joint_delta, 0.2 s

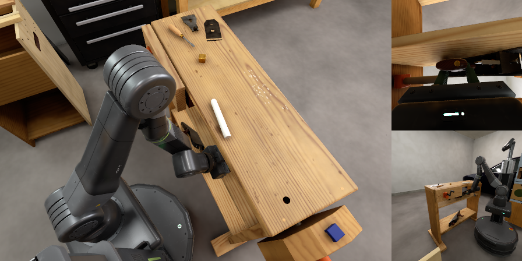R joints 92 48 114 22 -41 -8, -74 -500 653, -27 -80 -54, 95 -32 0, 39. Torso joints 234. Camera -224 -199 1456, 37 -29 -88, -63 -78 -1

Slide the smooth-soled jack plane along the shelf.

R447496493614491459490
